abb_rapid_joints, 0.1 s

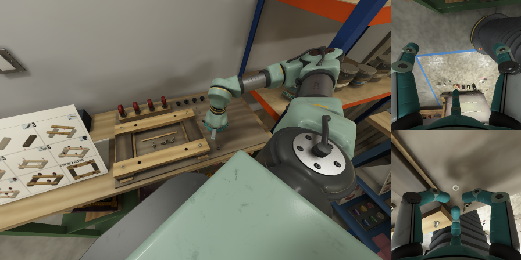R joints 92 81 -115 129 -130 86 20, 318 -389 60, 0 0 -100, -99 -10 0, 26, tips 0 -21 132, 18 11 132, -18 10 132. L joints -11 121 12 122 -90 88 -81, 347 395 282, 0 0 -100, 0 -100 0, 142, tips 0 82 147, 71 -41 147, -71 -41 147. Torso joints 435. Base. Head -42 52. Camera 79 -51 603, 45 -42 -79, -68 -74 0
T_ROB_R: MoveAbsJ [91.7,80.7,-114.6,129.0,-129.7,85.8,19.7], vmax, fine, tool0;
T_ROB_R: g_MoveTo 25.7;
T_ROB_R: Set_thumb [0.0,-20.9,132.4];
T_ROB_R: Set_index [18.0,10.5,132.4];
T_ROB_R: Set_middle [-18.0,10.3,132.3];
T_ROB_L: MoveAbsJ [-10.8,121.0,11.8,122.0,-89.6,87.8,-81.2], vmax, fine, tool0;
T_ROB_L: g_MoveTo 142.1;
T_ROB_L: Set_thumb [0.0,82.0,146.6];
T_ROB_L: Set_index [71.1,-41.1,146.5];
T_ROB_L: Set_middle [-71.1,-41.0,146.5];
Set_torso [434.5];
Set_base [0.0,0.0,0.0];
Set_head [-42.5,52.0];

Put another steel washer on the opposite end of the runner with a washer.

T_ROB_R: MoveAbsJ [90.3,80.3,-115.0,128.4,-130.3,84.1,20.6], vmax, fine, tool0;
T_ROB_R: g_MoveTo 26.1;
T_ROB_R: Set_thumb [0.0,-21.4,132.5];
T_ROB_R: Set_index [18.0,10.7,132.3];
T_ROB_R: Set_middle [-18.1,10.4,132.3];
T_ROB_L: MoveAbsJ [-10.9,121.0,11.8,122.0,-89.5,87.7,-81.3], vmax, fine, tool0;
Set_base [0.1,0.2,0.0];
